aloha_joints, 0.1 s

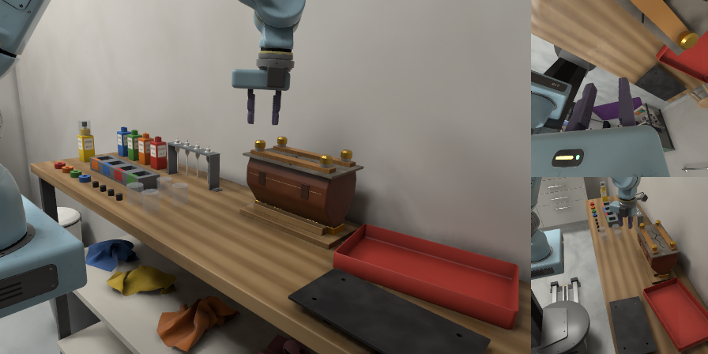R joints 20 25 -3 101 -16 64 94, 513 -188 257, 0 0 -100, 71 -71 0, 34. Torso joints 540. Base. Camera -27 -654 350, 72 63 -28, 67 -74 5
[0.356, 0.428, -0.049, 1.756, -0.281, 1.125, 1.634, 0.47, 0.540, 0.000, 0.000, 0.000]

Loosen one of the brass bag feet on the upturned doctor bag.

[0.232, 0.460, -0.149, 1.732, -0.222, 1.123, 2.045, 0.47, 0.540, 0.000, 0.000, 0.000]
